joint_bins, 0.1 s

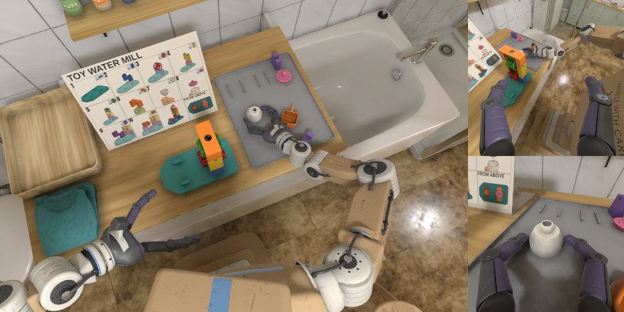R joints 57 54 -104 84 30 -15 168, 579 -340 871, 92 25 -31, 26 -96 0, 63, tips 0 -40 146, 0 39 146. L joints 98 32 -40 144 -74 5 -115, 275 14 1215, 25 -82 -52, -89 -40 21, 126, tips 0 75 146, 0 -74 147. Torso joints 507. Base. Camera 141 -80 1880, 30 -12 -95, -37 -93 0

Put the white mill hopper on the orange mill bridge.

128 128 128 127 128 128 128 111 128 130 128 128 127 128 128 128 128 128 128 128 128 255 128 128 128 128 128 128 128 128 128 128
